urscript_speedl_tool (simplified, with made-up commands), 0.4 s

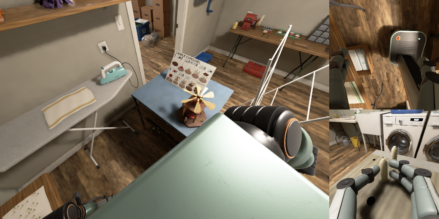R 741 743 149, 94 28 -21, -21 0 -98, 16, tips 0 -17 146, 12 16 147, -12 17 146. L -310 673 -90, -4 100 -2, 81 4 59, 126, tips 0 75 145, 12 -74 147, -12 -74 147. Base. Camera 1598, 0 82 57, 100 0 0

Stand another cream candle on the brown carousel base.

right: speedl(in_tool([0.000, 0.000, 0.000, 0.00, 0.00, 0.00]), a=5)
right: rq_move(255)
right: set_thumb([0.000, 0.005, 0.000])
right: set_index([0.000, -0.008, 0.000])
right: set_middle([0.000, -0.010, 0.001])
left: speedl(in_tool([0.000, 0.000, 0.000, 0.00, 0.00, 0.00]), a=5)
left: rq_move(0)
left: set_thumb([0.000, 0.000, 0.000])
left: set_index([0.000, 0.000, 0.000])
left: set_middle([0.000, 0.000, 0.000])
set_base([0.000, 0.000, 0.000])
